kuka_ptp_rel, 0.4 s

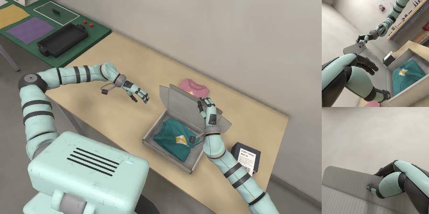R joints 72 59 -63 113 -26 -37 147, 581 -31 1113, 55 75 -36, 53 1 85, 0, tips 17 38 103, 18 51 105, 4 44 104. L joints 81 85 -82 97 -24 56 74, 500 222 1004, 9 -49 -86, -16 85 -50, 49, tips 12 -8 105, 18 -70 105, 3 -71 105. Torso joints 218. Base. Camera 104 -119 1745, 48 27 -84, 56 -82 5

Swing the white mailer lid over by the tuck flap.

R: PTP_REL {A1 -10.69, A2 -6.09, A3 9.24, A4 -2.89, A5 -21.62, A6 4.64, A7 1.40}
R: SET_thumb({thumb_x 3.5, thumb_y 4.0, thumb_z -1.8})
R: SET_index({index_x 0.2, index_y 0.0, index_z 1.0})
R: SET_middle({middle_x 0.2, middle_y 0.9, middle_z 1.1})
L: PTP_REL {A1 -0.02, A2 -0.09, A3 -0.03, A4 -0.13, A5 0.00, A6 0.05, A7 -0.05}
L: GRIP(49.8)
